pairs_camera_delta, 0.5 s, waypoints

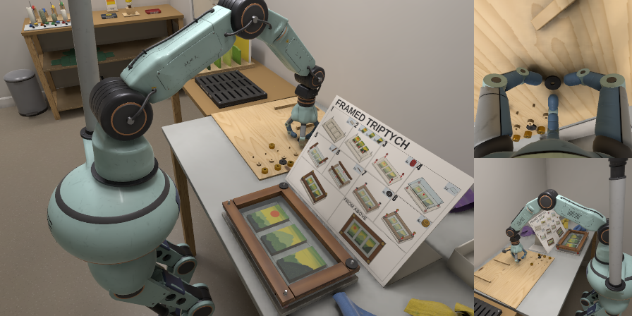R 237 -67 1218, 0 81 59, 77 38 -52, 38, tips 0 -27 132, 23 14 132, -23 14 132. Base. Camera 1478, -1 -81 -59

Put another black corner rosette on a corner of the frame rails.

position x=+0 y=+5 z=+4 rotation rx=-0.4 ry=+0.0 rz=-0.1 grip=+1 thumb thumb_x=+0 thumb_y=+0 thumb_z=+0 index index_x=+0 index_y=+0 index_z=+0 middle middle_x=+0 middle_y=+0 middle_z=+0 | base forward=+0 left=+0 turn_left=+0.0
